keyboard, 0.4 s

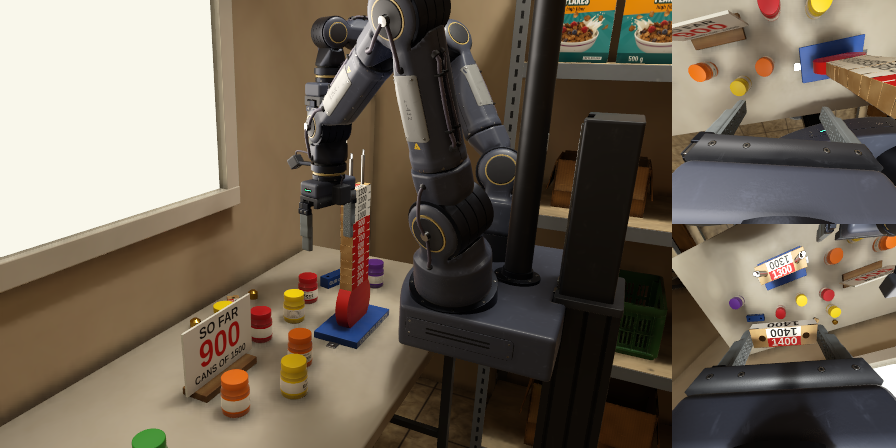R -13 181 1237, 0 100 0, -67 0 -74, 89. L -10 353 1037, 1 100 -1, 68 0 73, 107. Base. Camera 626, 0 30 95, 100 -1 0

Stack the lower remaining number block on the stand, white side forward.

R> d50 r35 s46 q11 x5 L> a38 f14 w5 q33
